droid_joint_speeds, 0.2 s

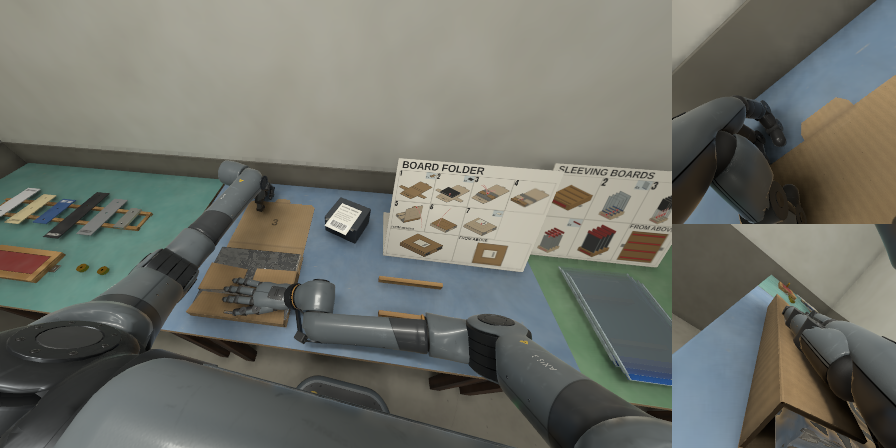R joints 40 13 -90 91 27 -15 15, 301 273 773, -2 43 -90, 1 90 43, 28, tips 58 103 74, 33 142 96, 6 153 102, -22 144 97. L joints 31 37 -17 63 37 -58 11, 675 412 801, -11 -2 -99, -99 -8 11, 26, tips 17 -17 108, 27 -75 108, 6 -44 75, -13 -41 67. Torso joints 670. Base. Head 12 50. Camera 123 13 1421, 63 14 -77, 21 -98 0

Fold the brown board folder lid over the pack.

[0.00, 0.00, 0.00, 0.00, 0.00, 0.00, 0.00, 0.71, 0.000, 0.000, 0.000, 0.000, 0.000, 0.000, 0.000, 0.000, 0.000, -0.005, 0.004, -0.001, -0.01, 0.01, 0.00, 0.02, 0.00, -0.01, 0.00, 0.72, 0.000, 0.000, 0.000, 0.001, -0.007, 0.001, 0.000, 0.000, 0.000, 0.000, 0.000, 0.000, 0.000, 0.000, 0.000, 0.00, 0.00, 0.00]
